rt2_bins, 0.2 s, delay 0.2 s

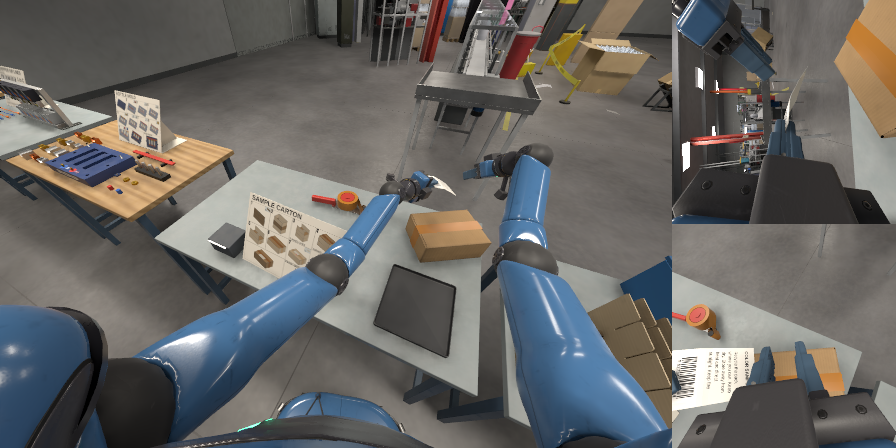R 848 -380 348, 67 22 -71, 32 -95 0, 28. L 792 -238 340, 68 -69 -25, -9 26 -96, 0. Base. Head 8 47. Camera 109 11 815, 68 9 -73, 13 -99 0

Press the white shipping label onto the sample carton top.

0 128 128 128 128 128 128 178 128 128 128 128 128 128 255 146 122 123 128 128
